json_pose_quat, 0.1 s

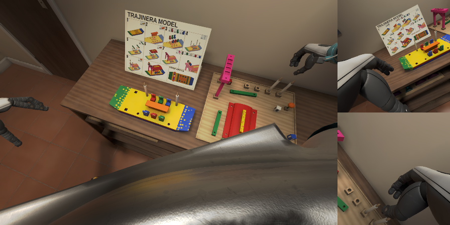R 352 -639 223, 4 -2 -100, 92 -39 4, 28, tips 15 25 125, 21 68 125, 4 68 125. L 375 326 263, -16 -25 -96, -84 54 0, 96, tips 15 12 123, 21 -106 124, 4 -106 125. Base. Head -17 63. Camera 87 -19 680, 43 -13 -89, -30 -96 0
{"right": {"position": [0.352, -0.639, 0.223], "rotation": [0.017, 0.833, 0.553, 0.011], "gripper": 0.028, "thumb": [0.015, 0.025, 0.125], "index": [0.021, 0.068, 0.125], "middle": [0.004, 0.068, 0.125]}, "left": {"position": [0.375, 0.326, 0.263], "rotation": [0.131, 0.473, -0.868, 0.074], "gripper": 0.096, "thumb": [0.015, 0.012, 0.123], "index": [0.021, -0.106, 0.124], "middle": [0.004, -0.106, 0.125]}, "base": [0.000, 0.000, 0.000], "head": [-0.301, 1.099]}

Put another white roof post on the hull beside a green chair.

{"right": {"position": [0.344, -0.684, 0.207], "rotation": [0.017, 0.835, 0.550, 0.011], "gripper": 0.027, "thumb": [0.015, 0.026, 0.124], "index": [0.022, 0.068, 0.125]}, "left": {"rotation": [0.131, 0.474, -0.868, 0.074]}, "head": [-0.299, 1.096]}
